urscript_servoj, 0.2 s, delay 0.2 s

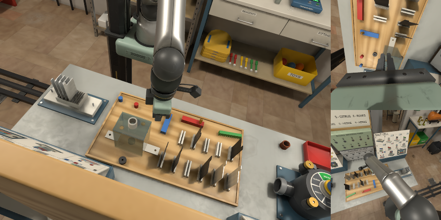R joints 63 30 -9 89 5 62 -90, 235 -518 194, -1 1 -100, 29 -96 -2, 6. Torso joints 576. Base. Camera 296 -895 757, -7 59 -81, 95 28 13
servoj([1.1018, 0.5269, -0.1500, 1.5477, 0.0794, 1.0892, -1.5639])
rq_move(242)
set_torso([0.576])
set_base([0.000, 0.000, 0.0000])

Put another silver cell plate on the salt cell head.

servoj([1.0577, 0.6702, -0.0149, 1.3081, 0.0088, 1.1662, -1.8817])
rq_move(237)
